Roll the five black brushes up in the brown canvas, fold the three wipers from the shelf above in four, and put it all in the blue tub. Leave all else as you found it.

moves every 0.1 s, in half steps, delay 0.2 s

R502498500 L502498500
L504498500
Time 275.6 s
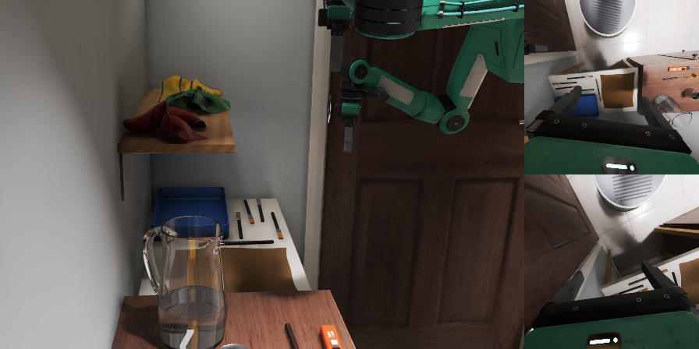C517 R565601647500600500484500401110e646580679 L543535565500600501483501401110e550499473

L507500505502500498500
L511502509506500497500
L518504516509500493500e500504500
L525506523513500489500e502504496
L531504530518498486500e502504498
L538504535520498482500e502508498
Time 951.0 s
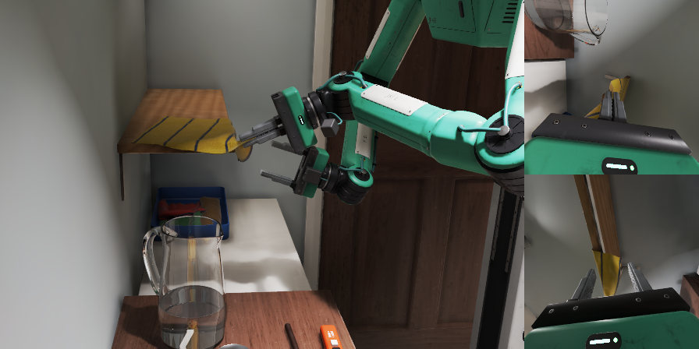C517 R506586558405469490470595496061e576559644 L493564508409540490460408495002e591546433

R496502496497504508500
R493504491496506516500
R487506488494506519497
R484508486493508523500
R482508486493512527500
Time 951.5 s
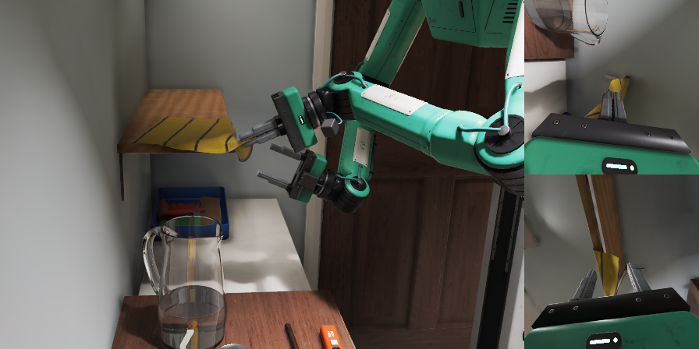C517 R505587556408461494461592495055e575560639 L493564508409540490460409495002e591546433

R480504486493510527500
R479498487493508523497
R477490493494508517500
R476484497494506513500
R476476501495504509500
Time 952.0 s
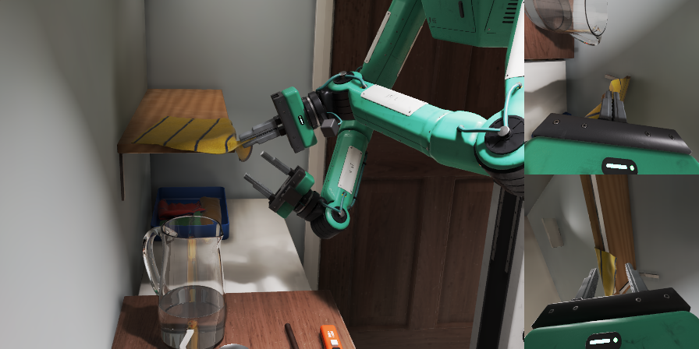C517 R498588552420440504440580494052e571562619 L493564507409540490460409495002e591546433

R473472503497502506500
R477474503498502504500
R481478504498502504497
R488484503
R492488501500500502500
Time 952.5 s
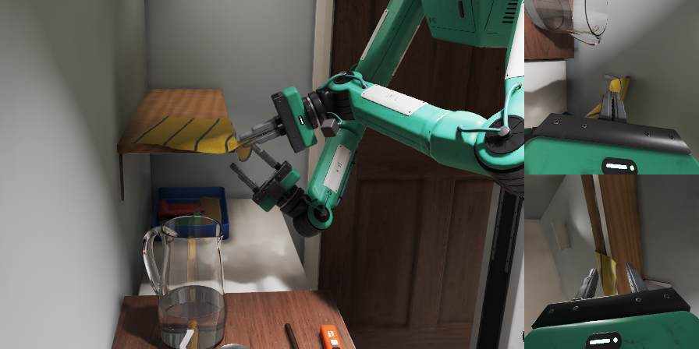C517 R491582552425435509434575493052e566560614 L493564507409540490460408495002e591546433

hold
R500496502
hold
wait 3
R502498500500500500491
hold
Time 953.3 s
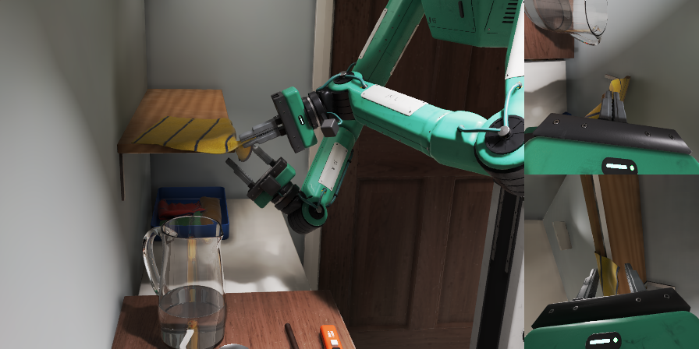C517 R489580552425434509434574493049e564560613 L493564507409540490460408495002e591546433

R502500502
hold
R502498502500500502491
R500498502
R498500502500500500490
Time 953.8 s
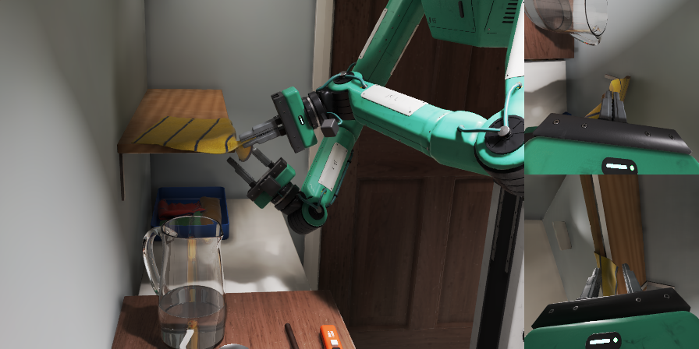C517 R489580552425434509434574493032e564560613 L493564507409540490460408495002e591546433

R498502502
R498502502500500500491
R498500502
R498500502
hold
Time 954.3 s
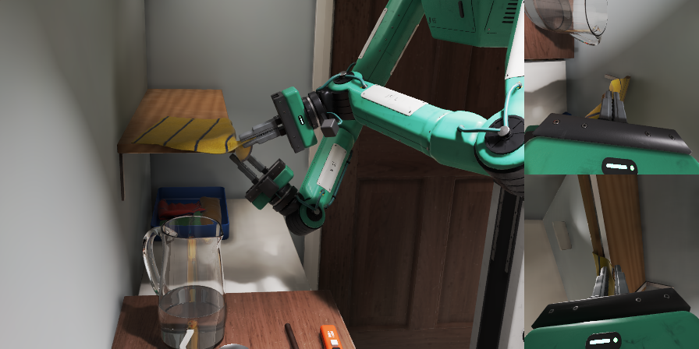C517 R488581552426434509433574493012e564559612 L493564507409540490460408495002e591546433

R500500500
R500500500
hold
R502498502
hold
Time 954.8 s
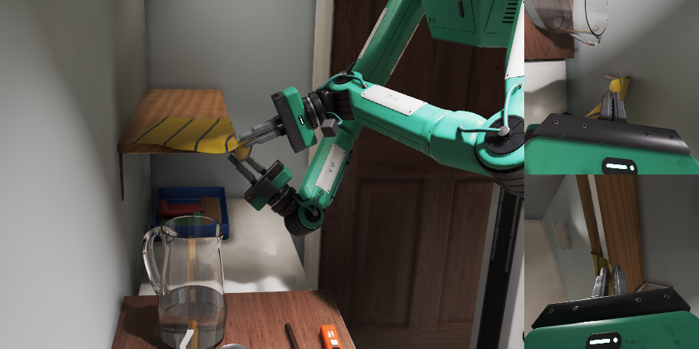C517 R487582552426434509433574493012e564559611 L493564507409540490460408495002e591546433

hold
R502498502500500500497
R502498502500500500497
R502498502498500500497
hold
R502498500500500500497
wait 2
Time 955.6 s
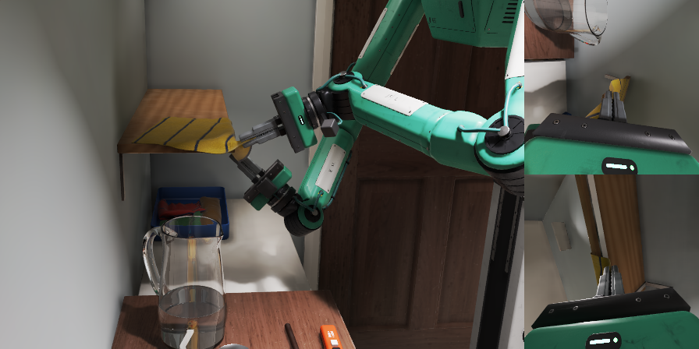C517 R487582552425434509433574493002e564559611 L493564507409540490460408495002e591546433

R504498502500500500505
hold
hold
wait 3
R504496502500500496500 L504498502
R508494503501500490500 L504496502
